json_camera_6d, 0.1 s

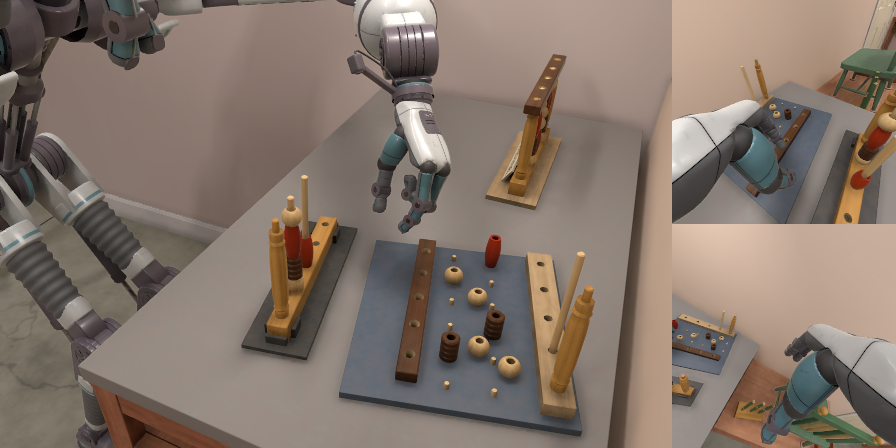R -194 -146 412, 0 82 57, 89 26 -38, 119, tips 21 -14 152, 30 130 154, 6 130 155. L 90 -19 906, -34 86 37, -59 -50 63, 23, tips 21 -28 153, 22 -88 155, 8 -54 93. Base. Camera 627, 0 -82 -57
{"right": {"position": [-0.194, -0.146, 0.412], "rotation": [0.464, -0.503, 0.729, 0.886, 0.263, -0.382], "gripper": 0.119, "thumb": [0.021, -0.014, 0.152], "index": [0.030, 0.130, 0.154], "middle": [0.006, 0.130, 0.155]}, "left": {"position": [0.090, -0.019, 0.906], "rotation": [-0.733, 0.001, -0.681, -0.588, -0.504, 0.632], "gripper": 0.023, "thumb": [0.021, -0.028, 0.153], "index": [0.022, -0.088, 0.155], "middle": [0.008, -0.054, 0.093]}, "base": [0.000, 0.000, 0.000]}

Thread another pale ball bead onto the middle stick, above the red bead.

{"right": {"position": [-0.194, -0.145, 0.412], "rotation": [0.464, -0.504, 0.729, 0.886, 0.264, -0.382], "gripper": 0.119, "thumb": [0.021, -0.014, 0.152], "index": [0.030, 0.130, 0.154], "middle": [0.006, 0.130, 0.155]}, "left": {"position": [0.116, -0.013, 0.905], "rotation": [-0.818, -0.078, -0.570, -0.447, -0.538, 0.715], "gripper": 0.023, "thumb": [0.021, -0.028, 0.153], "index": [0.022, -0.088, 0.155], "middle": [0.008, -0.054, 0.093]}, "base": [0.000, 0.000, 0.000]}
